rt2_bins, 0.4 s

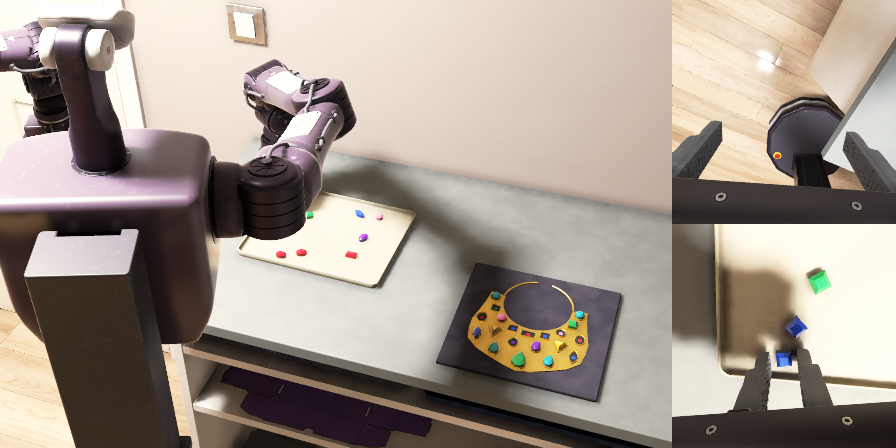R 617 -194 23, 0 0 -100, -98 19 0, 23. L 477 195 200, 0 0 -100, 0 -100 0, 110. Base. Camera -1090 -348 1320, 78 2 -63, 0 -100 -3

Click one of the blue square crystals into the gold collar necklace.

0 128 128 127 128 127 128 254 128 128 128 128 128 128 0 128 128 128
